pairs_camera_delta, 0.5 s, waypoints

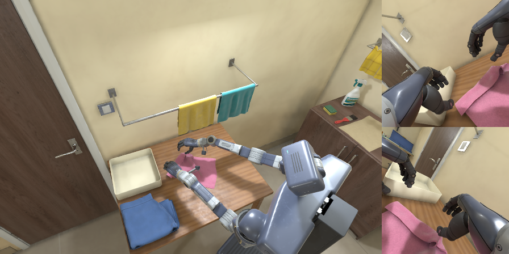R -58 169 1604, -50 59 63, -84 -50 -20, 40, tips 15 19 125, 21 74 125, 4 74 125, -13 75 121, -27 76 109. L -127 278 1503, -32 32 89, 60 80 -7, 40, tips 15 -19 124, 21 -74 125, 4 -75 126, -12 -74 121, -27 -77 109. Base. Camera 2159, 0 -70 -72

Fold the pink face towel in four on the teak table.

R: position x=+39 y=-9 z=-10 rotation rx=-3.9 ry=+3.2 rz=-5.3 grip=+1 thumb thumb_x=+0 thumb_y=+0 thumb_z=+0 index index_x=+0 index_y=+1 index_z=+0 middle middle_x=+0 middle_y=+1 middle_z=+0 ring ring_x=+0 ring_y=+0 ring_z=+0 little little_x=-1 little_y=+1 little_z=+0 | L: position x=+28 y=-2 z=-22 rotation rx=+0.1 ry=+5.7 rz=-6.4 thumb thumb_x=+0 thumb_y=+0 thumb_z=-1 index index_x=+0 index_y=+0 index_z=+0 middle middle_x=+0 middle_y=+0 middle_z=-1 ring ring_x=+0 ring_y=+0 ring_z=+0 little little_x=+0 little_y=+0 little_z=+0 | base forward=+0 left=+0 turn_left=+0.0
